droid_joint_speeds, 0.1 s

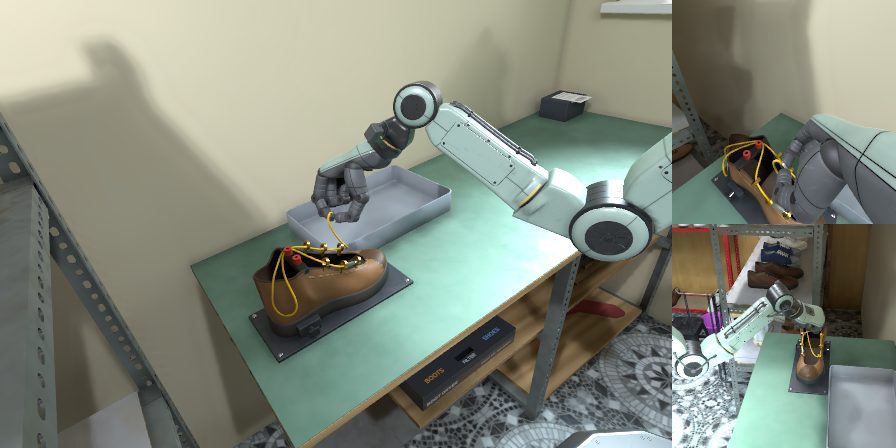R joints 0 26 99 15 -85 23, 727 102 205, 4 44 -90, 99 -16 -4, 0, tips 22 44 128, 25 64 130, 8 54 76, -14 51 68. Torso joints 674. Base. Camera 352 628 622, 48 -68 -55, -85 -50 -13

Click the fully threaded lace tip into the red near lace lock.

[0.00, 0.01, -0.31, 0.60, 0.45, 0.21, 1.00, 0.000, 0.000, 0.000, 0.000, 0.000, 0.000, 0.000, 0.000, 0.000, 0.000, 0.000, 0.000, 0.000, 0.000, 0.000, 0.00]
